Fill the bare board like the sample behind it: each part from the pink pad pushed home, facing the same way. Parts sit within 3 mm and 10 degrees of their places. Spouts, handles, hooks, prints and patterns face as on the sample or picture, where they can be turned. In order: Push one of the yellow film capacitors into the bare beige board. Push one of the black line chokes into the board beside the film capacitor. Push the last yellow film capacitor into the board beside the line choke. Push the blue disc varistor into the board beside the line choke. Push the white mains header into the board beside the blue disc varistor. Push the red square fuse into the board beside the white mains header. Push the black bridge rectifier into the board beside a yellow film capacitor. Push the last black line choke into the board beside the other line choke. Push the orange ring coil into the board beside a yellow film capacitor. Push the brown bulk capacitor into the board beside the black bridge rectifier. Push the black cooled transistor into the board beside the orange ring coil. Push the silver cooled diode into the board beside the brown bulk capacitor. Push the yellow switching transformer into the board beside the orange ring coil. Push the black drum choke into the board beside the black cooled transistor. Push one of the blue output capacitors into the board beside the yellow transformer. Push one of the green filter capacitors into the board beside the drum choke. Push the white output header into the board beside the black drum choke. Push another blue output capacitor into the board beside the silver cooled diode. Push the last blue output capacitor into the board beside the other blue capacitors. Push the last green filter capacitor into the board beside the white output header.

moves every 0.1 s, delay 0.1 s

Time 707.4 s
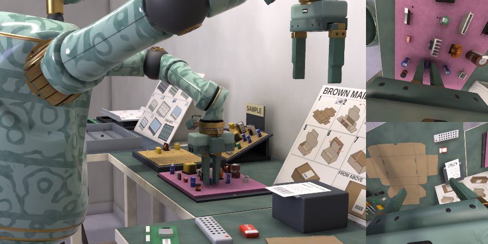C508 R553515483499600499472500596110e494483449 L514588589501600499593500537009e476512648

hold
hold
L499498500
L499496500
L500493500
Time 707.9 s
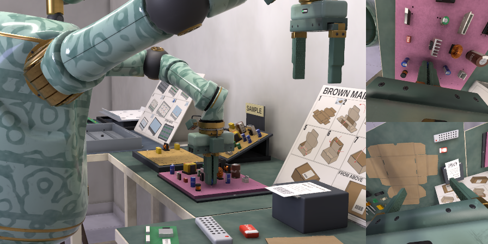C508 R553515483499600499472500596110e494483449 L514588589501600499593500537003e476512649

L500491500
hold
hold
hold
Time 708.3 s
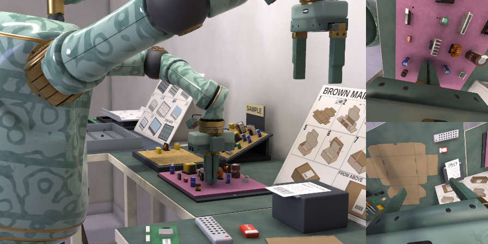C508 R553515483499600499472500596110e494483449 L514587589500600499593500537003e476512649

L499494500
L499494500
L499491500
L499488500
L499491500
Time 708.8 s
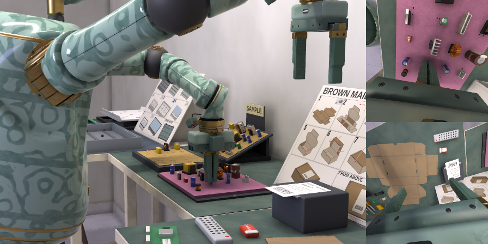C508 R553515484499600499472500596110e494483449 L514585589501600499593500537003e476511649

L499496500
L499497500
hold
hold
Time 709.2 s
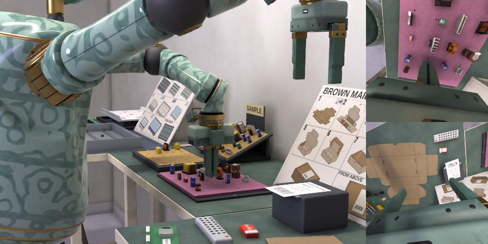C508 R553515484499600499472500596110e494483449 L514582589501600499593500537003e476509649

hold
hold
hold
L500499500
hold
hold
hold
L499499500
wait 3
L500499500
hold
hold
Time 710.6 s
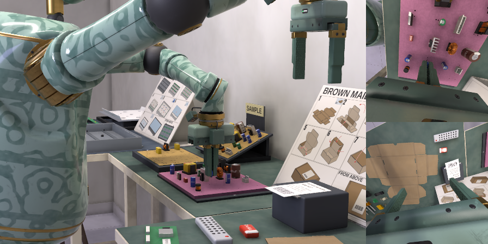C508 R553515483499600499472500596110e494483449 L514582589501600499593500537003e476509649

L499499500
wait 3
L499493503
L497487508
L492482518
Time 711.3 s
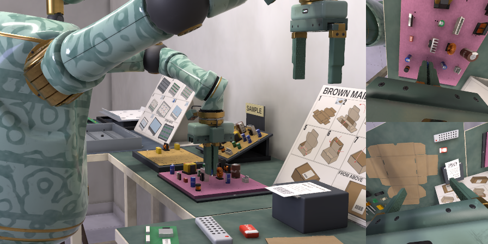C508 R553515483499600499472500596110e494483449 L514580590501600499593500537003e476508649

L487481528
L484486539
L481494546
L480499550
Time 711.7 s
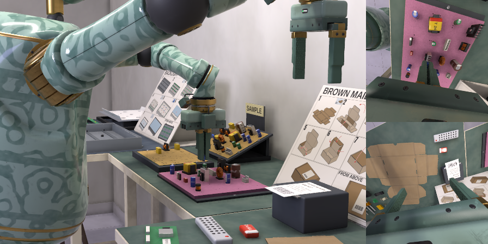C508 R553515483499600499472500596110e494483449 L509574603501600499593499537003e469503660

L480500550
L480500550
L479500550
L480500549
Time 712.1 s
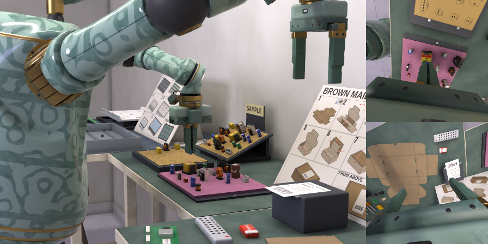C508 R553515483499600499472500596110e494483449 L499574627501600499593499537003e450504679

L480500550
L480500550
L480500549
L480500550
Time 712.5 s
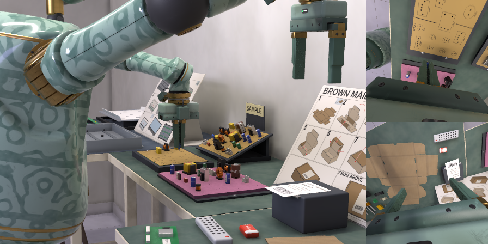C508 R553515484499600499472500596110e494483449 L491574648501600499593499537003e431507688

L480499550
L480499549
L480500548
L480500550
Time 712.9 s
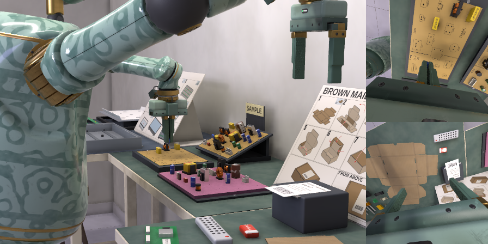C508 R553515484499600499472500596110e494483449 L483574669501600500593499537003e415509692

L480500550
L482502546
L483506542
L488513531501501500500
